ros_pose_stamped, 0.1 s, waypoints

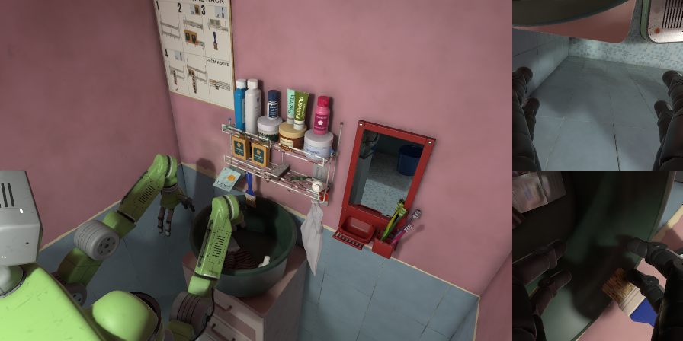R 694 -98 1220, 64 22 -73, 51 59 63, 61, tips 18 -39 147, 18 39 147, -18 39 146, -18 -39 147. L 595 108 1202, 1 -1 -100, -100 8 -2, 126, tips 18 74 147, 18 -74 147, -18 -74 147, -18 74 147. Base. Camera -88 -542 2055, 75 34 -57, 41 -91 -1
right_pose: {position: {x: 0.6939, y: -0.0983, z: 1.2195}, orientation: {x: 0.381, y: 0.850, z: 0.249, w: 0.266}}
right_gripper: {position: 0.0613}
right_thumb: {thumb_x: 0.0182, thumb_y: -0.0385, thumb_z: 0.1470}
right_index: {index_x: 0.0184, index_y: 0.0388, index_z: 0.1466}
right_middle: {middle_x: -0.0184, middle_y: 0.0390, middle_z: 0.1464}
right_ring: {ring_x: -0.0184, ring_y: -0.0388, ring_z: 0.1467}
left_pose: {position: {x: 0.5948, y: 0.1085, z: 1.2021}, orientation: {x: -0.678, y: 0.735, z: -0.010, w: 0.000}}
left_gripper: {position: 0.1261}
left_thumb: {thumb_x: 0.0184, thumb_y: 0.0740, thumb_z: 0.1466}
left_index: {index_x: 0.0184, index_y: -0.0741, index_z: 0.1465}
left_middle: {middle_x: -0.0184, middle_y: -0.0741, middle_z: 0.1465}
left_ring: {ring_x: -0.0184, ring_y: 0.0741, ring_z: 0.1465}
base: {forward: 0.0000, left: 0.0000, turn_left: 0.000}

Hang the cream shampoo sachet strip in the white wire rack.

right_pose: {position: {x: 0.6939, y: -0.0983, z: 1.1995}, orientation: {x: 0.217, y: 0.928, z: 0.178, w: 0.245}}
right_gripper: {position: 0.0616}
right_thumb: {thumb_x: 0.0182, thumb_y: -0.0387, thumb_z: 0.1470}
right_index: {index_x: 0.0184, index_y: 0.0390, index_z: 0.1467}
right_middle: {middle_x: -0.0184, middle_y: 0.0391, middle_z: 0.1463}
right_ring: {ring_x: -0.0184, ring_y: -0.0391, ring_z: 0.1468}
left_pose: {position: {x: 0.5950, y: 0.1083, z: 1.2016}, orientation: {x: -0.676, y: 0.737, z: -0.006, w: -0.002}}
